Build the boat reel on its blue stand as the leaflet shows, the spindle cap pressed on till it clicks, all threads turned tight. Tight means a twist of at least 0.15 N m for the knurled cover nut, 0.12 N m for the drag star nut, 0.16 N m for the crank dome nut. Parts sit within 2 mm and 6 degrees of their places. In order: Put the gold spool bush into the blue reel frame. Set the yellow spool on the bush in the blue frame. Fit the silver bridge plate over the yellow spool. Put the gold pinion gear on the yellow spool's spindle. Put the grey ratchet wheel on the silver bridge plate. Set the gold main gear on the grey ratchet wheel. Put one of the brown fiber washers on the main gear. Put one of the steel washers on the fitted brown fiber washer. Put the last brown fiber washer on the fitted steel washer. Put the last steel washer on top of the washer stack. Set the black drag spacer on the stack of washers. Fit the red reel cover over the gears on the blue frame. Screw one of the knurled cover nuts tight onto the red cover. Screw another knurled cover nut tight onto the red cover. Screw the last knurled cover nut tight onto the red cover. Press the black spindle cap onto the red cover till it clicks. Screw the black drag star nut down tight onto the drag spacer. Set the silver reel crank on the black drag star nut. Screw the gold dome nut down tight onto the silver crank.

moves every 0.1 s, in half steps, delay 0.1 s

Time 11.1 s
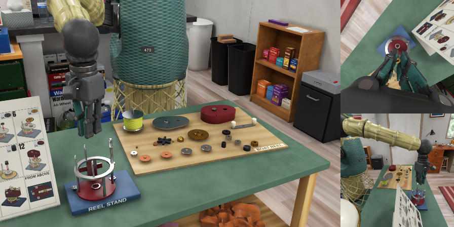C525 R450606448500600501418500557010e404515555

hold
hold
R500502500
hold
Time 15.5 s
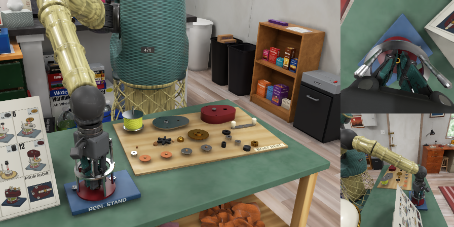C525 R450646450500600500420500560010e406533547

R500502500
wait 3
R503500501
R503502501
R500504500
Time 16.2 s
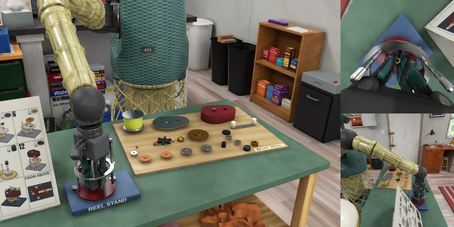C525 R450647450500600500420500560010e406533547

R500504500
hold
hold
R501502502500500500510
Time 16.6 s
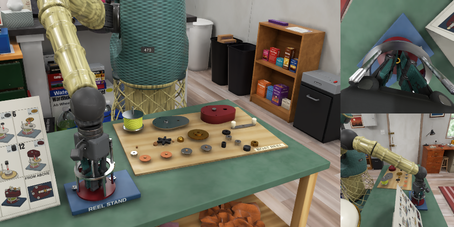C525 R450647450500600500420500560010e406534547

R501502502500500500507
R500502500
hold
R500498500
R500486500
